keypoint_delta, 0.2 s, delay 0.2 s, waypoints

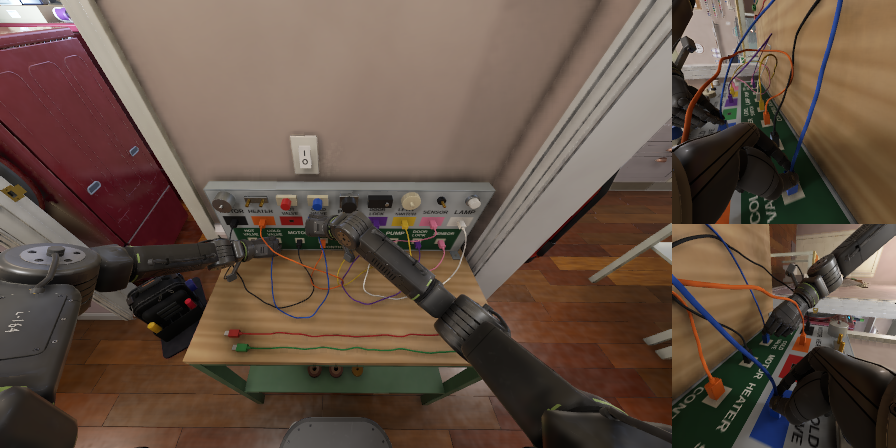R -54 502 486, 1 65 76, -100 0 1, 0, tips 14 31 103, 14 47 105, 6 36 57, -8 33 50, -18 33 46. L -210 600 488, 1 64 76, -100 0 1, 0, tips 15 -31 104, 15 -47 105, 5 -37 57, -8 -34 50, -18 -33 46. Base. Head 0 45. Camera 1463, 0 71 71, 100 0 0

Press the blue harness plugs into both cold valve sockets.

R503488438538498496506498505t498488501i498512500m500500505r500501503l500500503 L513476469460501494497501502t498513500i498487499m500500505r500500504l500500504 B500500500 E501501
